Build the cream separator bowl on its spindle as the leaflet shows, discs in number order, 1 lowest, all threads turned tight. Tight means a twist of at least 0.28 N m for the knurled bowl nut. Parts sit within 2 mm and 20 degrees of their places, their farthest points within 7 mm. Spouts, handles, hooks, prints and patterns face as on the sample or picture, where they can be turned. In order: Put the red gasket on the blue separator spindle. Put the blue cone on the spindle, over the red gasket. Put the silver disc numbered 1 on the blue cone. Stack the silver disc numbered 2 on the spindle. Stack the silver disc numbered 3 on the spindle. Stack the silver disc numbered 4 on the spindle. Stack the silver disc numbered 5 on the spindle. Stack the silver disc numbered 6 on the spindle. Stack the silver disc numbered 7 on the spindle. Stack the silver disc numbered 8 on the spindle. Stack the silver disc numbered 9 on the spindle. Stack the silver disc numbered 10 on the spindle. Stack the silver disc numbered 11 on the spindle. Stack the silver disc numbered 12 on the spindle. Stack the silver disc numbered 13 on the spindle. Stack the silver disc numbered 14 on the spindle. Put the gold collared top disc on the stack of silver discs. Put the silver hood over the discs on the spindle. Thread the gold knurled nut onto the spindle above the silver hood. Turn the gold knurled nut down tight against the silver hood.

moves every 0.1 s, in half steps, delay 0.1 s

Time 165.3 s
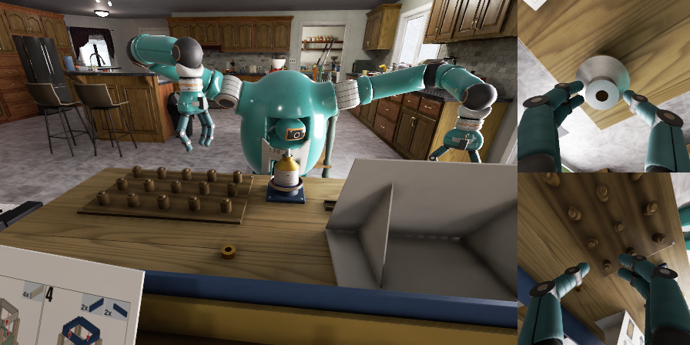C525 R457558420500600500555500583041t500470645i512528646m488528647e406499474 L650586422500600500425500566057t500537646i512463647m488463647e666516495

L500500500
Lt500495500i500505500m500505500
hold
Lt500495500i500505500m500505500
Lt500495500i500505500m500506500
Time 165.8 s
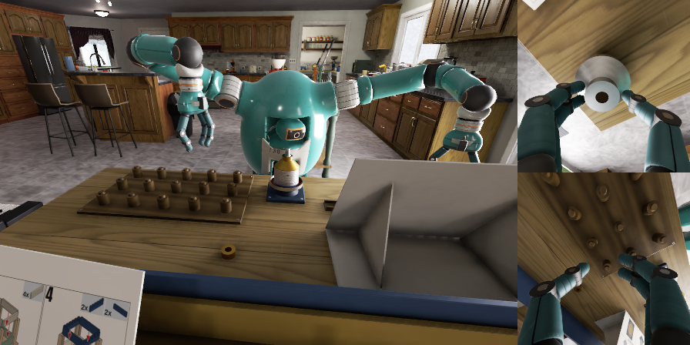C525 R457558420500600500555500583041t500470645i512528646m488528647e406499474 L650587422500600500425500566049t500533646i512467647m488467647e666516495

Lt500495500i500505500m500506500
Lt500494500i500505500m500506500
Lt500499500i500499500m500502500
Lt500492497i500506498m500506498
Lt500483495i500512497m500513496
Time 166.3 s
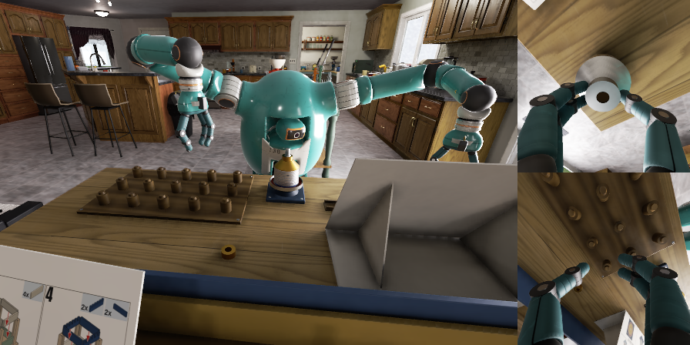C525 R457558420500600500555500583041t500470645i512528646m488528647e406499474 L650587422500600500425500566039t500528645i512472646m488473647e666516495

Lt500477492i500518496m500518495
Li500517496m500517495
Lt500478492m500518495
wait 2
L500474500
L494446501
L473430502
